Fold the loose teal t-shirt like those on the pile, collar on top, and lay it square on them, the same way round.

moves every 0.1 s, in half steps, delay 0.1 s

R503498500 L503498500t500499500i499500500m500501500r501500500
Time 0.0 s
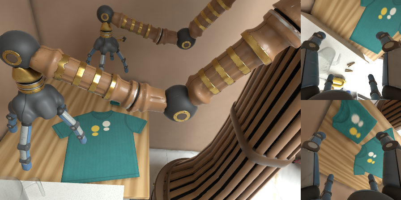C539 R460643495500600500490500400196t500390679i609500679m500609679r391500679e563592502 L439624354500600500510500600195t500610679i610500679m500390679r390500679e538588363

R506500495t500505500i495500500m500495500r505500500 L511500504t500495500i495500500m500505500r505500500e501500513
R511500485500498500500 L523502511500498500500i495500500m500505500r505500500e512504538
R516502478500496500500t500506500i495500500m500495500r505500500 L534504515500496500500t500494500i494500500m500506500r506500500e519506558
R519504473500494500500t500508500i492500500m500492500r508500500 L544508520500494500500t500491500i491500500m500509500r509500500e528508566
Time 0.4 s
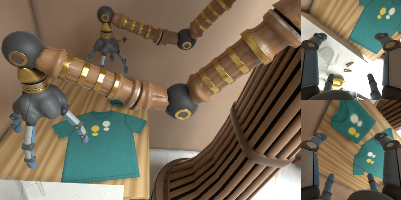C539 R461643492500600500492500400189t500396679i604500679m500604679r396500679e564593501 L443625356500600501508499600188t500604679i604500679m500396679r396500679e541589370

R522506467500494500500t500509500i489500500m500489500r511500500 L554514522500494500500t500490500i489500500m500511500r511500500e536512562
R524508463500494500500t500508500i489500500m500489500r511500500 L561518527499494498500t500492500i489500500m500511500r511500500e545516554
R525512459500492500500t500506499i490500499m500490499r510500499 L566522527499492498500t500494500i489500500m500511500r511500500e553520542
R527516455500490500500t500505500i489500500m500489500r511500500 L570528529499490498500t500495500i489500500m500511500r511500500e561524527
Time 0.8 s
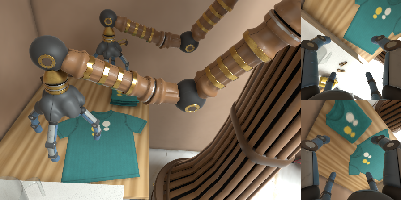C539 R466645484500600500497500400165t500407679i591500679m500591679r409500679e568596498 L456629362499600501503499600163t500593679i590500679m500410679r410500679e553594381

R529518454500490500500t500506500i489500500m500489500r511500500 L573532529499490498500t500494500i489500500m500511500r511500500e566526509
R527520455500490500500t500507500i488500500m500488500r512500500 L572536527499490498500t500493500i489500500m500511500r511500500
R527522458500490500500t500508500i489500500m500489500r511500500 L569540524499490498500t500492500i489500500m500511500r511500500
R525526462500490500500t500509500i488500500m500488500r512500500 L567544521500490497500t500491500i488500500m500512500r512500500
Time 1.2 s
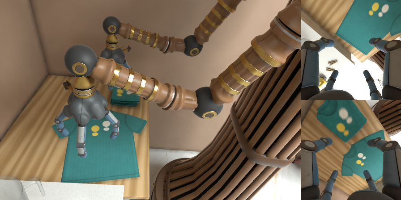C539 R471650475500600500505500400142t500415679i577500679m500577679r423500679e572598494 L471636368499600499495501600141t500584679i577500679m500423679r423500679e570601379

R524528463500490500500t500509500i488500500m500488500r512500500 L562546520502490499500t500491500i488500500m500512500r512500500
R522528467500490500500t500509500i488500500m500488500r512500500 L557548516502490499500t500491500i488500500m500512500r512500500
R520530472500492500500t500509500i488500500m500488500r512500500 L552550513502492499500t500491500i488500500m500512500r512500500
R516532476498492501500t500509500i488500500m500488500r512500500 L547552512502494499500t500491500i488500500m500512500r512500500
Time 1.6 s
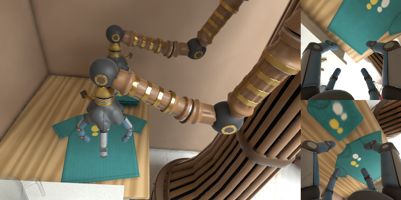C539 R476657468500600500512500401117t500427679i563500679m500563679r437500679e577600491 L483647371499600499488501599115t500573679i562500679m500438679r438500679e584605367

R514534480498494501500t500511500i488500500m500488500r512500500 L543556510503494500500t500489500i488500500m500512500r512500500
R514536482500496500500t500512500i488500500m500488500r512500500 L539558508t500488500i487500500m500513500r513500500
R514536482500496500500t500512500i487500500m500487500r513500500 L537560505502496499500t500488500i487500500m500513500r513500500
R511536485501496502500t500512500i487500500m500487500r513500500 L531558505502496499500t500487500i487500500m500513500r513500500
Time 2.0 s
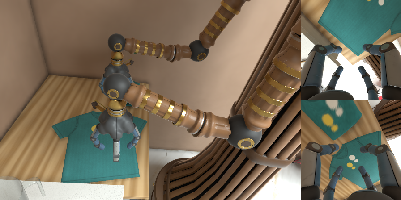C539 R478665463501600500516500401088t500441679i548500679m500548679r452500679e579601489 L491660373500600499484501599086t500558679i547500679m500453679r453500679e593606356

R511534491501496502500t500512500i487500500m500487500r513500500 L525556504503496500500t500487500i487500500m500513500r513500500
R508532493t500512500i494500500m500494500r506500500 L521550503t500487500i494500500m500506500r506500500
R506528495498498501500t500512500i494500500m500494500r506500500 L520544501500498500500t500487500i495500500m500505500r505500500
R506520498t500512500 L513530499t500497499i495500498m500505498r506500498
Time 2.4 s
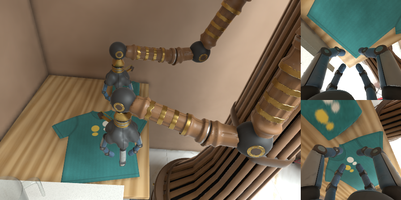C539 R480672461500600500518500402062t500456679i537500679m500537679r463500679e581602487 L496671374500600499482501598059t500542679i537500679m500463679r463500679e597606350

Rt500503499i492500498m500492498r508500498 L506514500t500490495i481500492m500519492r519500492
Rt500511495i481500492m500481492r519500492 Lt500495500i499500500m500501500r501500500
Rt500501500i499500500m500499500r501500500 Lt500492498i492500497m500508497r508500497
Rt500508498i494500497m500494497r506500497 Lt500486495i484500492m500516492r515500492
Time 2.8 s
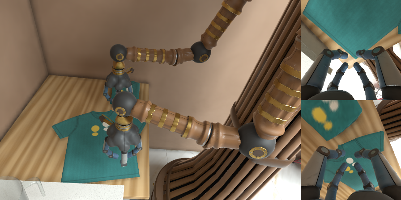C539 R480673461500600500518500402038t500467676i524500675m500524675r476500675e581602487 L496673374500600499482501598042t500534678i528500677m500472677r472500677e598606350

Rt500496503i511500504m500511504r489500504 Lt500501501i507500502m500493502r493500502
Rt500499501 L503498500i512500505m500488505
Rt500498502i508500503m500508503r492500503 L504496499
R503496500
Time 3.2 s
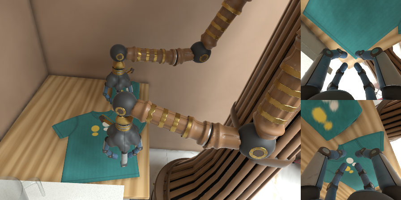C539 R480673461500600500518500402049t500465679i534500679m500534679r466500679e581602487 L497673374500600499482501598047t500534678i532500678m500468678r467500678e598606349

L503498500
hold
hold
R501504502 L501502502
R501516502e493514504 L501514502e496516498
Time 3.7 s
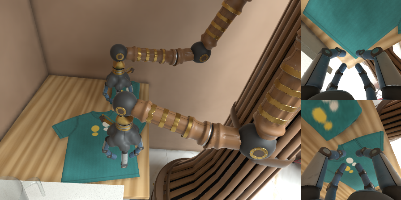C539 R480673461500600500518500402050t500465679i535500679m500535679r465500679e581602487 L497673374500600500482500598049t500535679i534500679m500466679r465500678e598606349

R503530500e493532504 L503532500e496534498
R503544500e496542501 L503546500e498544501
R503552500e496540501 L500550500e498542504
R503548500e496538501 L501546502e498540504
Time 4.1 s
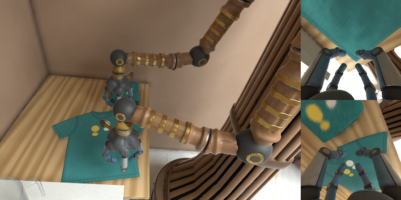C539 R480683461500600500518500402050t500465679i535500679m500535679r465500679e581610487 L497683374500600499482501598049t500535679i534500679m500466679r465500678e598614349

R503538500e496538501 L503540500e498540504
R503534500e496538501 L503536500e498540504
R503534500e494538502 L503534500e498540504
R501526502e494538502 L503526500e497540505
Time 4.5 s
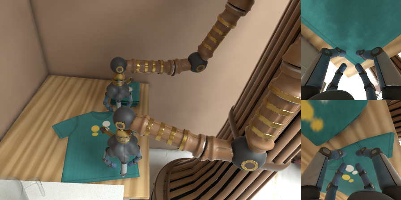C539 R480691461500600500518500402050t500465679i535500679m500535679r465500679e581619487 L497691374500600500482500598049t500535679i534500679m500466679r465500678e598623349

R501512502e494524502 Le497526505
hold
hold
hold
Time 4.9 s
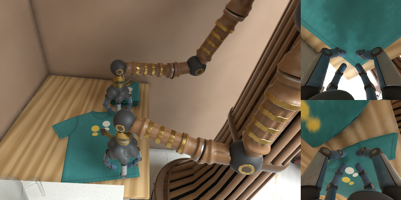C539 R480693462500600500518500402050t500465679i535500679m500535679r465500679e581622488 L497693374500600500482500598049t500535679i534500679m500466679r465500678e598626349

hold
R502508499500498500500 L500508500
R502516499 L500516500501498502500
R500520500 L500520500
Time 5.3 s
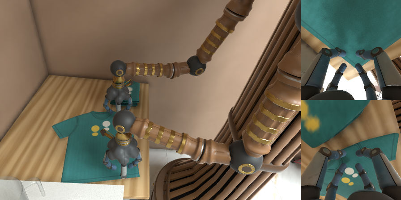C539 R480695461500600500519500402050t500465679i535500679m500535679r465500679e581622488 L496695374500600500481500598049t500535679i534500679m500466679r465500678e598626349

R501522502 L501522502
R501520502 L501520502
R503516500 L501516502
R502508499 L503510500
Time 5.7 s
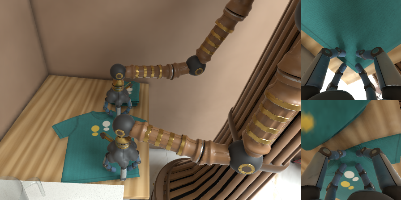C539 R480699461500600500519500402050t500465679i535500679m500535679r465500679e581622488 L496699374500600500481500598049t500535679i534500679m500466679r465500678e598626349

hold
hold
hold
R501500502 L501500502
R501502502 L501502502
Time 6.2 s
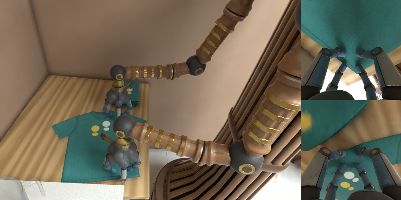C539 R480700461500600500519500402050t500465679i535500679m500535679r465500679e581622487 L496700374500600500481500598049t500535679i534500679m500466679r465500678e598626349

R503502500 L501504502
R503502500 L502506499
R503504500 L502506499
R503504500 Li501500500
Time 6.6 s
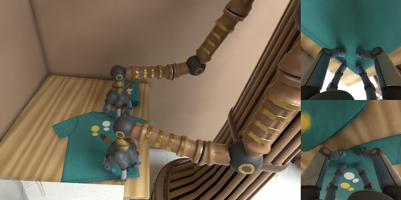C539 R480700461500600500519500402050t500465679i534500679m500535679r465500679e581622487 L496701374499600500481500598049t500535678i534500679m500466678r465500678e598626349

R503506500 L503504500502500499500m500499500
Lm500498501r500500501
R503504500 Lt500500501
L503506500i501500501
hold
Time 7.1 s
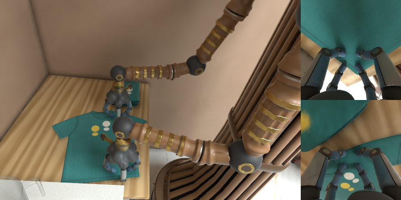C539 R480701461500600500519500402049t500466679i534500679m500534679r465500679e580622487 L496701374500600501481499598049t500534679i534500679m500466679r466500679e598626350

hold
Lt500501500
Rt500499500 Li502500500r499500500
Lm500498501
Rt500501500i499500500m500499500r501500500 Lt500499500i499500500m500501500r501500500
Rt500510496i487500495m500487495r513500495 L502504499t500491496i487500495m500512495r513500495
R503502500t500518492i475500488m500475488r525500488 Lt500483492i475500488m500524488r525500488
Rt500522488i469500482m500468482r532500482 Lt500478488i468500482m500531483r532500482
R501500502t500520489i473500483m500472483r528500483 Lt500480489i473500483m500527484r527500483
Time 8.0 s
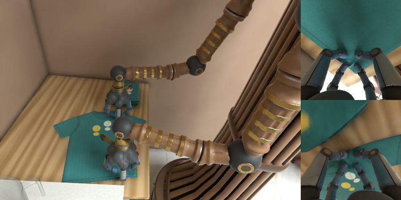C539 R480701461500600500519500402019t500479673i517500671m500518671r482500671e581622487 L496701374500600501481499598020t500522673i517500671m500482671r483500671e598626350

R503500500t500512494i484500491m500484491r516500491 Li484500491m499517490r518499490
R503500500t500506498i490501496m500490495r509501496 L503502500t500491496i492499497m498514492r514499492
Rt500504499i493501498m501493497r506501498 Lt500493497i495499499m498512494r512499494
R500502500t500501501i498501501m501497500r502501501 L503504500t500496499i499499501m498509496r509499496
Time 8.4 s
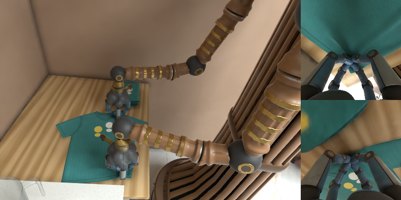C539 R480701461500600500519500402004t500486671i509499668m500510668r491498668e581622487 L496702374500600501481499598008t500515670i505502666m502487670r488501670e598626350

R500502500t500498503i503501503m500501503r497502503 L503504500t500499501i504498504m498504499r504499499
Rt500497503i505501504m500504504r494502504 L503504500t500502503i508498506m498500502r500499502
R503500500t500496503i507501505m500505504r493501505 L503504500t500504504i510498507m498497503r497499503
R503502500t500496503i507501504m500506503r493501504 Lt500505504i510499507m498495504r495499504
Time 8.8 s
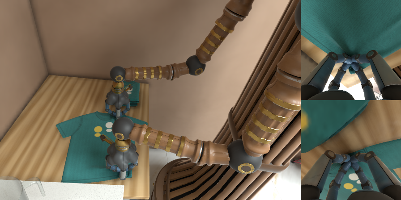C539 R480702461500600500519500402010t500484674i513499672m500514673r487500672e580622487 L496702374500600501481499598010t500515673i509501670m502486672r488500672e598626349

Rt500495503i506501503m500506503r494500503 Li508499505m498495503r494500503
Rt500495503i505501503m500506503r495500503 Lt500505504i506500504m499494504r494500504
R501504502t500494503i505500503r495500503 Lt500505503i506500503m499494503r494500503
Rm500505503 Lt500506503i506500503m499494503r495500503
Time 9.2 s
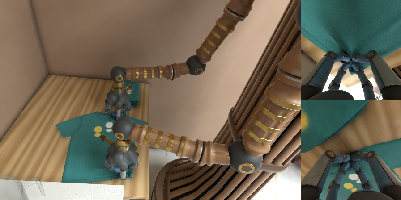C539 R480702461500600500519500402015t500483675i518500675m500517675r482500675e580622487 L496702374500600501481499598014t500517675i516500674m501483674r484500674e598626349

Rt500494503i506500503m500506503r494500503 L503504500t500506503i507500503m499493503r493500503
Rt500496503i502500502m500503502r497500502 Lt500504503i504500503m500496503r496500503
Rt500504499i491500496m500492496r509500496 Lt500496499i494500498m500506498r506500498
R503504500t500511494i481500489m500481489r519500489 Lt500489494i483500491m500516491r517500491
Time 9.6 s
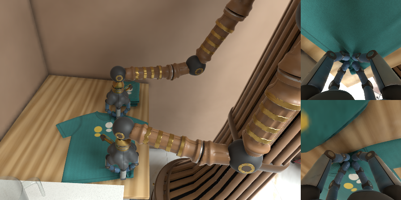C539 R480702461500600500519500402014t500483675i516500675m500517675r483500675e580622488 L496701374500600501481499598016t500518676i517500675m500482675r483500676e598626349

Rt500513493i479500487m500479487r521500487 Lt500486492i480500488m500520488r520500488
Rt500515491i477500484m500477484r523500484 L502502499t500483489i476500482m499525482r525500482
R502500499t500515490i477501483m500476483r523501483 L502502499t500482488i479499484m499527481r527500480
R502502499t500515490i477501483r523501483
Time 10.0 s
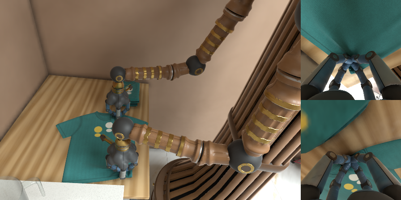C539 R480702461500600500519500402002t500488673i509499671m500510671r491499671e580622487 L496702374500600501481499598004t500513674i505501669m503489672r488500673e598626350

R503504500 L503504500
Rr522501484 Li482499487
Rt500514491i478501484m500478484 Lt500483489m497524483r526500481
Rt500515490i477501483m500476483r523501483 Lt500482488i482499486m497525482r527500480
Ri476501482m500476482
Rr524501482 Li481499486
hold
hold
Rt500516490 Lm497526481
hold
hold
Rm500475482
Rt500516489
hold
Rm500475481
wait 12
R502498499 L502498499
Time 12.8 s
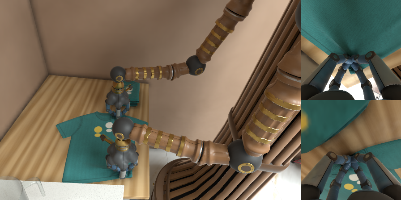C539 R480702462500600500519500402001t500489673i509499672m500510672r491500672e580622487 L496702374500600501481499598005t500513674i504502669m503489672r488500673e598626350

R502492499 L502492499
R502486499 L500486497497500500500r528500480
R499480498i475501481 L500480497
R496476498 L497476497t500481487i481498485r528500479
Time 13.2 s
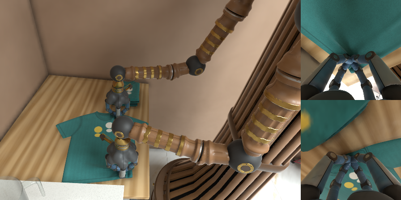C539 R479700461500600500519500402001t500489673i509499672m500510672r491499672e580622487 L496699374500600500481500598005t500513674i505502669m503489673r488500674e598626350

R493472498 L493472495
R504504502t500494506i507501507m500507507r492501507 L504506502
hold
R506510500t500497505i505501506m500505506r495501506
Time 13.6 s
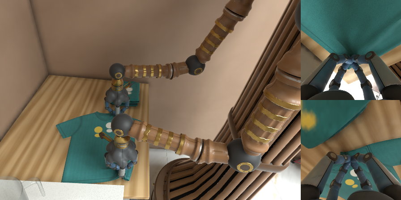C539 R479699461500600500519500402010t500485678i513500677m500514677r486500677e580622487 L496699373500600500481500598005t500513674i505502669m503489673r488499674e598626350

Rt500503501i499500502m500498502r501500502
Rt500505500i496500500m500495500
Rt500506500i494500500m500494500r505500500
Rt500505500i494500500m500494500r505500500
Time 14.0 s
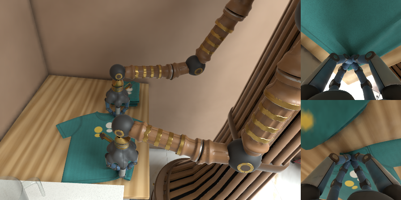C539 R479699461500600500519500402005t500488679i513500680m500513680r487500679e580622488 L496699374500600500481500598005t500513674i505502669m503489673r488499674e598626350

Rt500506499i494500499m500493499r506500499
Rt500508499i491500500m500491500r507500499
Rt500509499i490500499m500490498r509500500
Rt500509499r510500500
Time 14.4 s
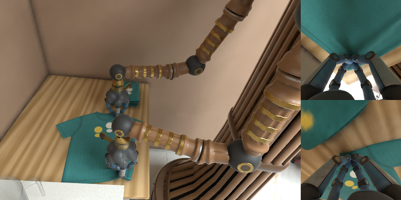C539 R479699461500600500519500402002t500490682i511501684m500512684r488500682e580622488 L496699374500600500481500598005t500513674i505502669m503489673r488499674e598626350

Rt500512496i487499494m500486494r515500495
Rt500523487i469499483m500469483r529500481
Rt500534478i453499468m500453468r544499467
Rt500538474i447499461m500447461r549499460
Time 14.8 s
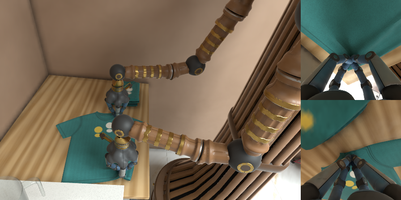C539 R479699461500600500519500402000t500492683i510501684m500510684r490501683e580622488 L496699374500600500481500598005t500513674i505502669m503489673r488499674e598626350

Ri448499461
Rm500448461
hold
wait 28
R503484500t500535476i451499463m500451463r546500463 L500494500
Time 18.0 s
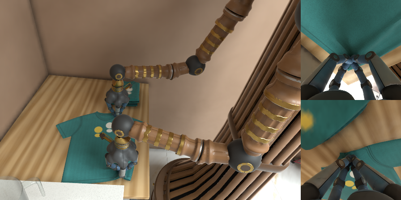C539 R479699461500600500519500402000t500492683i509501683m500509683r490500683e580622488 L496699374500600500481500598005t500513674i505502669m503489673r488499674e598626350

R503468497t500524485i465499477m500465477r534500476 L498488501
R505458496t500505495i490499491m500489491r510500491 L498486501
R506454498t500502496i500500498m500501498r504500496 L498484501
R506450498t500495498i503500496m500503496r499500496 L498484501
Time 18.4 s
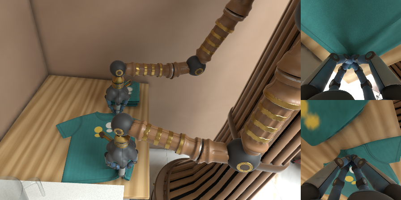C539 R480691460500600500519500402001t500490682i511500683m500511682r488500682e581622487 L495696374500600500481500598005t500513674i505502669m503489673r488499674e597626351

R505452496t500503497i496500496m500497496r504500497 L497484503
R503458497t500498498i501500497m500501497r499500498 L497486503
R503464497t500493499i506500498m500506498r494500498 L498488501
R502480499t500488499i512500498m500512498r488500498 L501492502
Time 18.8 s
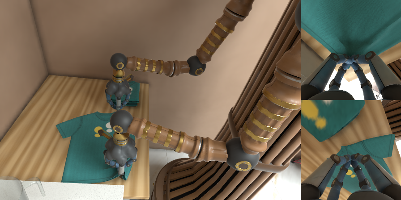C539 R480682460500600500519500402008t500486679i514500679m500514679r486500679e581622487 L494694374500600500481500598005t500513674i505502669m503489673r488499674e596626352

Rt500484500i516500500m500516500r484500500
R503500500r487500501
hold
R503498500
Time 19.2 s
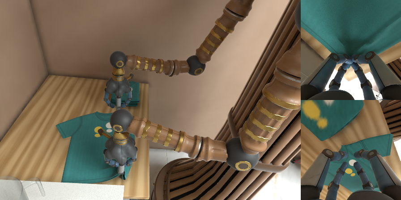C539 R480681460500600500519500402038t500471679i529500679m500528679r471500679e580622488 L494693374500600500481500598005t500513674i505501669m503489673r488499674e596626352

Rt500490503i511500503m500511503r489500503
Rt500465507i535500507m500535507r465500507
Rt500444506i561500504m500561504r439500504
Rt500438499i567500497m500567497r433500497
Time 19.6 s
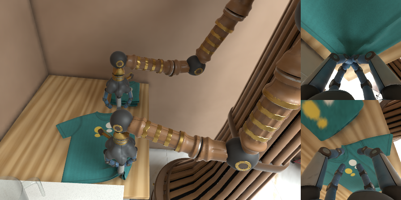C539 R480681460500600500519500402105t500437687i561500686m500561686r439500686e580622488 L494693374500600500481500598005t500513674i505501669m503489673r488499674e596626352

Rt500456493i549500492m500549492r451500492
Rt500473492m500525493r475500493
Rm500509497r491500497 L501498502501500502500
hold
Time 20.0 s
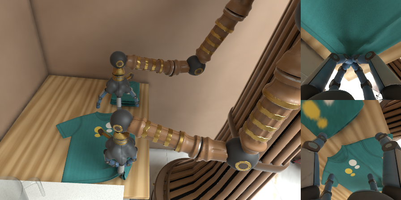C539 R480681460500600500519500402196t500390679i609500679m500609679r391500679e580622488 L494693374500600500481500598005t500513674i505501669m503489673r488499674e597626352

L502500499
Rt500501500
hold
Rt500502501
hold
Rt500506500i494500500m500495500r505500500
R503498500500502500500
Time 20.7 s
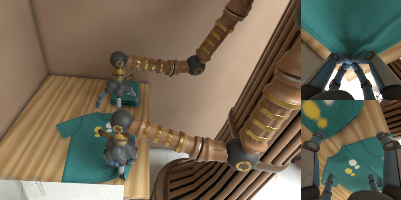C539 R480681460500600500519500402196t500390679i610500679m500610679r390500679e580622488 L494693374500600500481500598005t500513674i505502669m503489673r488499674e597626352

R506498500t500509500i490500500m500491500r509500500
R507500499t500510500i489500500m500489500r511500500
Rt500509500i488500500m500489500r511500500
R506500500500502500500t500506500i488500500m500489500r511500500
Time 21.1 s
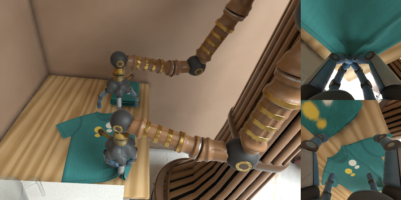C539 R481681459500600500518500402175t500403679i596500679m500597679r403500679e581622487 L494693374500600500481500598005t500513674i505502669m503489673r488499674e597626352

R507502499t500505500i488500500m500489500r511500500
R507504499t500506500i488500500m500489500r511500500
R506504500500502500500t500507500i488500500m500489500r511500500
R506504500t500508500i488500500m500489500r511500500
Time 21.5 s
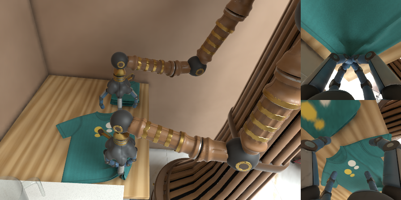C539 R482682459500600500517500401154t500411679i582500679m500584679r416500679e582622487 L494693374500600500481500598005t500513674i505502669m503489673r488499674e597626352

R506504500501502502500t500508500i488500500m500489500r511500500
R506506500t500509500i488500500m500489500r511500500
R504508499500502500500t500509500i488500500m500489500r512500500
R504510499t500509500i488500500m500488500r512500500
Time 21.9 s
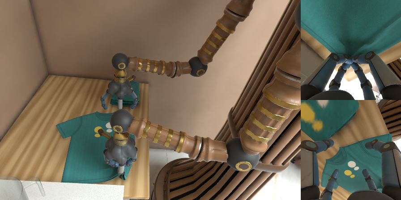C539 R482683459500600500516500401130t500421679i567500679m500570679r429500679e583622486 L494693374500600500481500598005t500513674i505502669m503489673r488499674e597626352

R504514499t500509500i488500500m500488500r512500500
R506520500t500511500i488500500m500488500r512500500
R506524500t500512500i488500500m500487500r513500500
R503528500t500512500i488500500m500487500r513500500
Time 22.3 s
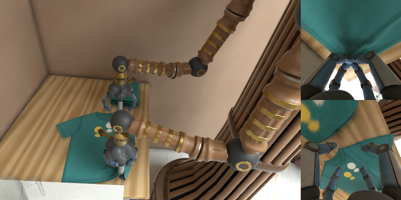C539 R483687459500600500515500401103t500434679i553500679m500556679r444500679e584623486 L494693374500600500481500598005t500513674i505501669m503489673r488499674e597626352

R503530500t500513500i489500500m500487500r513500500
R503528500t500513500i495500500m500494500r506500500
R503526500t500513500i495500500m500494500r506500500
R503524500t500509500i499500500m500498500r502500500
